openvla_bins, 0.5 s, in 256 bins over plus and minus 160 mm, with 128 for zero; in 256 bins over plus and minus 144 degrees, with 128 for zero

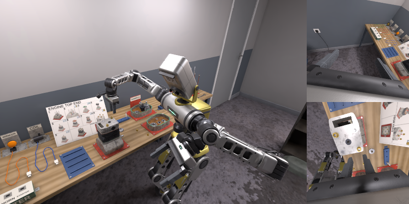R -286 61 1156, -4 88 47, -65 -38 66, 30. L 19 232 571, -81 58 6, -27 -47 84, 110. Base. Camera 893, 4 -88 -47

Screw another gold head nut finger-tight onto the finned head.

130 125 126 129 110 118 69 128 128 128 128 128 128 255 128 128 128
